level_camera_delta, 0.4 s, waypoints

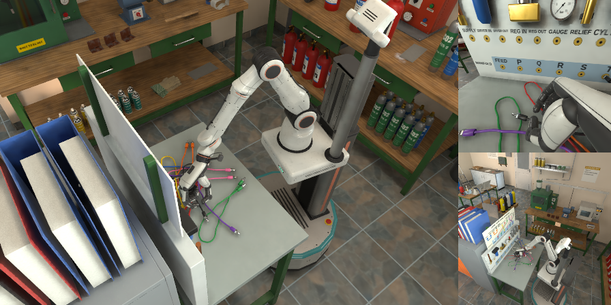R -103 1372 843, 27 83 -48, -87 0 -50, 1, tips 25 50 153, 26 82 155, 9 61 104, -14 57 93, -30 55 84. Base. Camera 1409, 1 77 64, 100 -1 0

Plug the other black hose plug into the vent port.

R506527486499501500503t500498501i499502501m500500500r500500501l500500501 B500500500
